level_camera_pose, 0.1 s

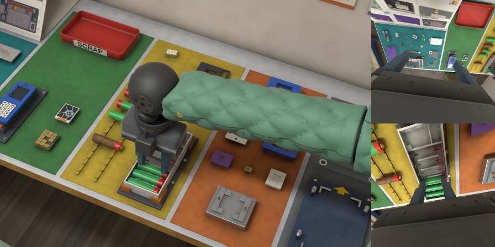R -18 889 652, 0 100 0, 92 0 -40, 39. L -395 630 1017, 0 100 0, 86 0 -51, 110. Camera 932, 4 76 65, 100 -5 0
R495722413500600500592500460039 L401658504500600500586500449110

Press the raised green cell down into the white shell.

R493718417500600500592500460039 L401657504500600500586500449110
